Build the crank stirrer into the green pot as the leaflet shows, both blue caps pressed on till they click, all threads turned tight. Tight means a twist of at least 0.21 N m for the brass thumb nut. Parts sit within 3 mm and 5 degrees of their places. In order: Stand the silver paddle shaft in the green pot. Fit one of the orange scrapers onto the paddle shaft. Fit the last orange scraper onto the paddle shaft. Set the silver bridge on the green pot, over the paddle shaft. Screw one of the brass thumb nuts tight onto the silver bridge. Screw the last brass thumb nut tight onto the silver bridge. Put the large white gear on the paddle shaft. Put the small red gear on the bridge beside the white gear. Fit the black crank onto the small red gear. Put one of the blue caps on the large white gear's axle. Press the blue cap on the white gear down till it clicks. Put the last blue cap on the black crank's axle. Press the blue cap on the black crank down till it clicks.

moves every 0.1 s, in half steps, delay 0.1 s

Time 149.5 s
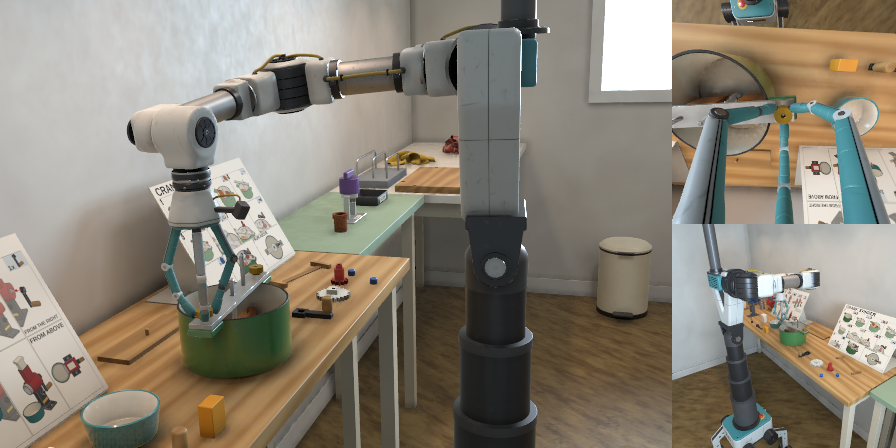C514 R441601521500600500423500436024t500481699i515508699m484510699e475516602

R501498496500638500500t500511497i484493495
R501498496500646500500t500511497m514491495
R501498496500650500500i483492494m515490494
R501498498500652500500t500512497
R503498499500654500500i482492494m516490494
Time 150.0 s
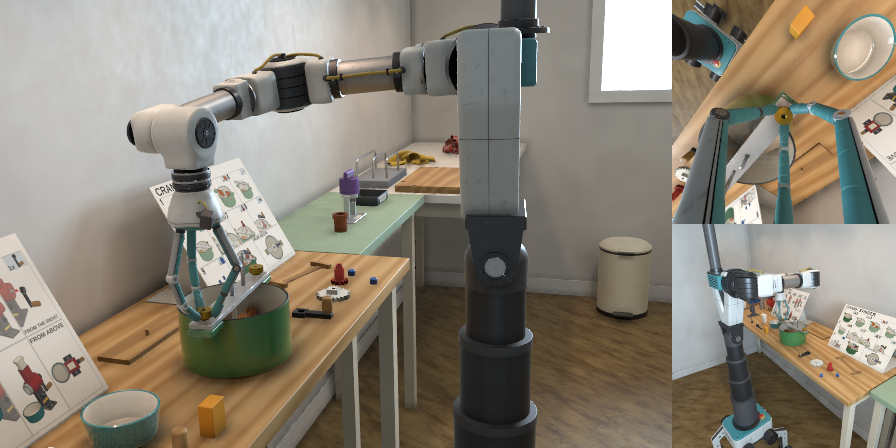C514 R441601521500600500401500510022t500483699i515508699m484510699e475515602

R503498497500654500500
R503498497500654500500t500512496i481492493m517489493
R503498497500652500500
R503498497500652500500t500513496i479490492m518487493
R503498497502652501500t500514496i477489491m520486492
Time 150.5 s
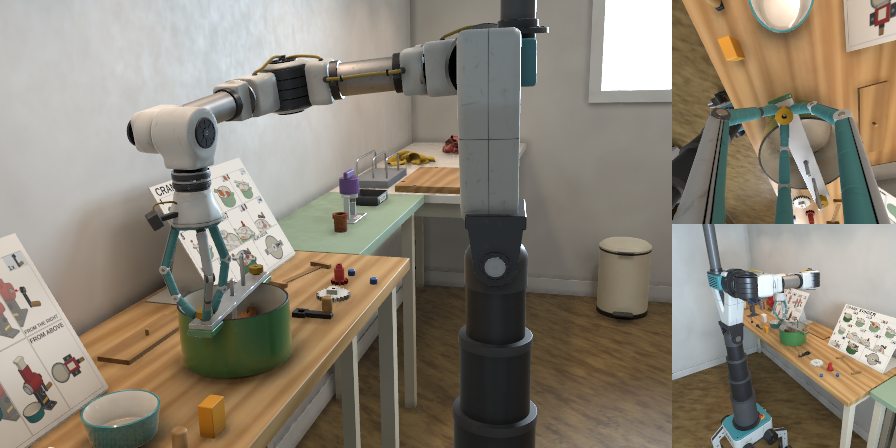C514 R441601521500600500468500595022t500484699i515509699m484510699e475516602

R503498497500652500500
R503498497500652500500t500514495i477490491
R503498497500654500500
R503498497500654500500
R504498495500654500500
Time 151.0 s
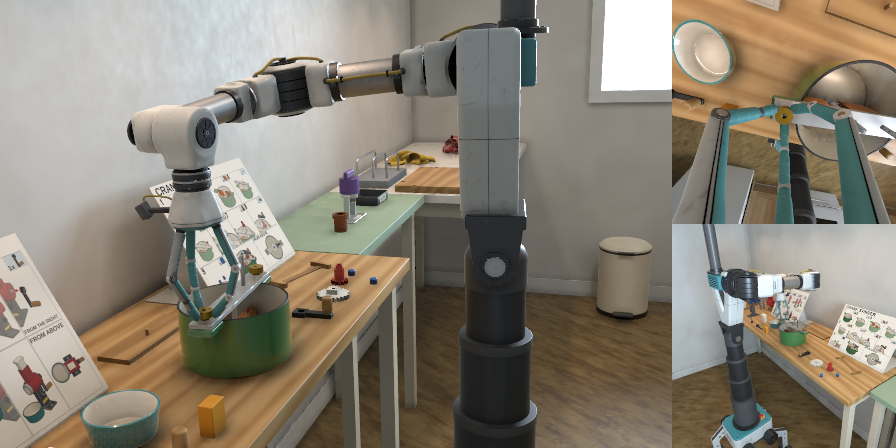C514 R441601521500600500565500576022t500484699i515508699m485510699e475518603

R504498495500652500500
R504498495500652500500
R502498494500652500500
R502498494500652500500i476491491m520488492
R502498494500652500500e500502500
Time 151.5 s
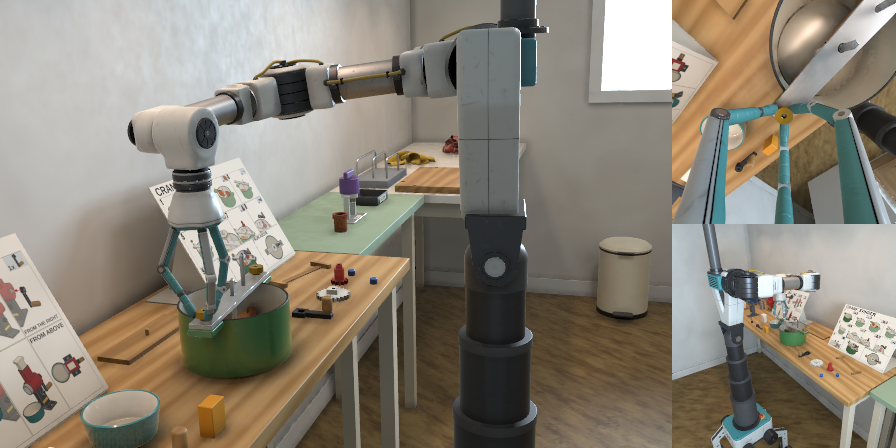C514 R441601522500600500599500484022t500483699i515508699m485509699e476519603

R502498494500654500500
R502498494500654500500
R502498494500654500500
R502498494500652500500
R502498494500644500500
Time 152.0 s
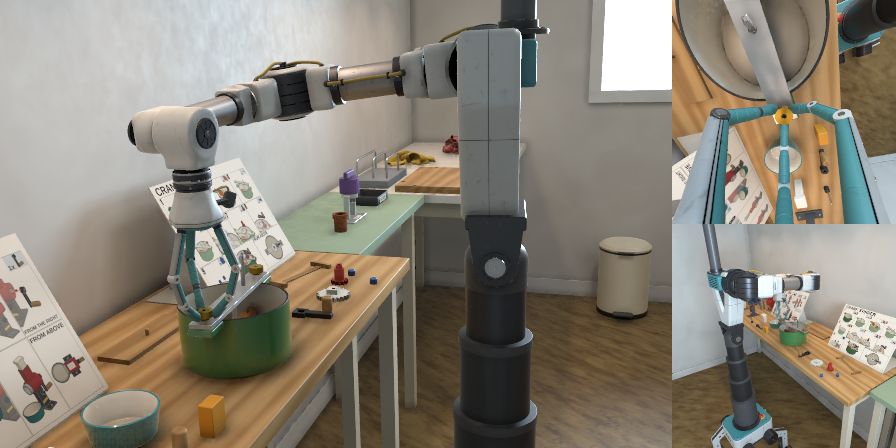C514 R441601522500600500536500407022t500483699i514508699m485509699e476520603

R499498496500606500500
R499498496500562500500
hold
R501498496499510502500
hold
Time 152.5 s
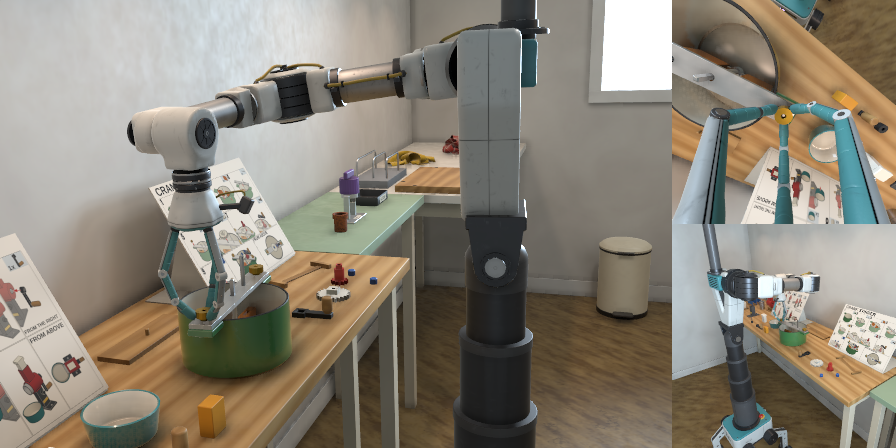C514 R441601521500600500471500404022t500483699i514508699m484509699e476521602

hold
hold
R499498496500488500500t500511497i482494494m516492494
R499498496500470500500t500504499i494498498m506497498
R499498496500434500500t500499500i501500500m500501500
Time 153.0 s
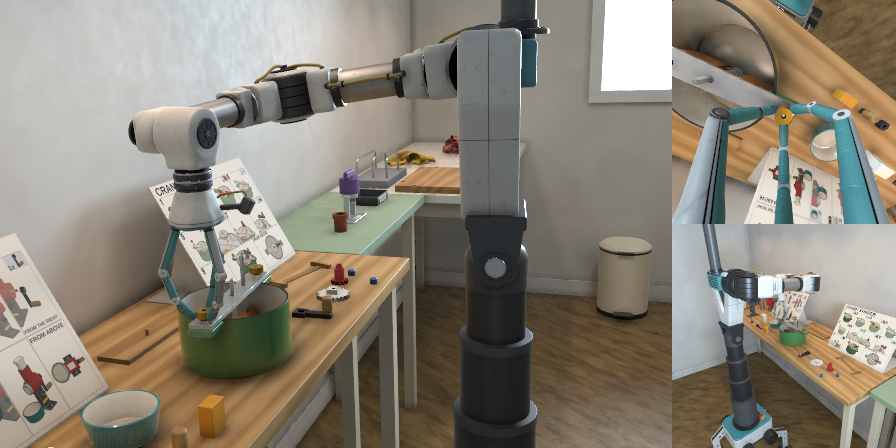C514 R441601521500600500470500404022t500483699i514508699m484509699e476521603

R501498496500398500500t500499500i501500500m499501500
R501498498500372500500t500499500i502501500m499501500
R501498498500362500500t500499500i502501500m498501500
R501498498500358500500t500499499i502501500m499501500
R501498496500358500500
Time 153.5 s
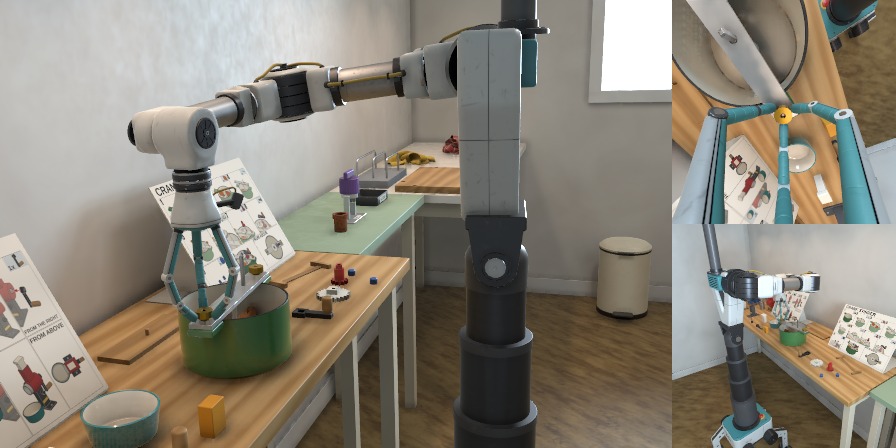C514 R441601521500600500533499406028t500479699i516510700m482510699e476520603

R503498497499356502500
R503500499499356502500
R503500499499356502500t500500501i502501500
R501500498502358501500
R501498498502358501500m499500500
